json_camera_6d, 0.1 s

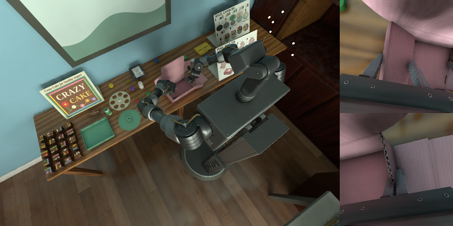R 170 -294 1438, -14 11 98, 83 -53 18, 3. L -4 -190 1353, -5 -1 100, 84 -54 4, 60. Base. Camera 1219, -6 -41 -91
{"right": {"position": [0.170, -0.294, 1.438], "rotation": [-0.545, -0.839, 0.019, 0.827, -0.533, 0.180], "gripper": 0.003}, "left": {"position": [-0.004, -0.190, 1.353], "rotation": [-0.540, -0.841, -0.038, 0.840, -0.541, 0.036], "gripper": 0.060}, "base": [0.000, 0.000, 0.000]}

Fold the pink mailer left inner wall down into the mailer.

{"right": {"position": [0.171, -0.289, 1.448], "rotation": [-0.549, -0.836, 0.023, 0.824, -0.536, 0.182], "gripper": 0.005}, "left": {"position": [-0.006, -0.182, 1.368], "rotation": [-0.530, -0.848, -0.017, 0.846, -0.530, 0.060], "gripper": 0.057}, "base": [0.000, 0.000, 0.000]}
